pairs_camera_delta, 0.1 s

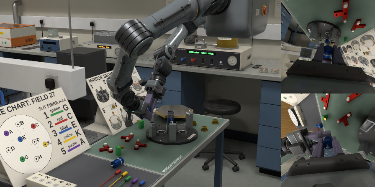R 31 70 1649, -33 89 -32, 42 44 80, 29. L 22 98 1639, 42 44 80, -85 -12 51, 29. Base. Camera 695, -2 -96 -27

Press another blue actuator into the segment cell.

R: position x=+0 y=+0 z=+0 grip=-29 | L: rotation rx=+0.0 ry=+0.0 rz=-0.1 grip=+15 | base forward=+0 left=+0 turn_left=+0.0
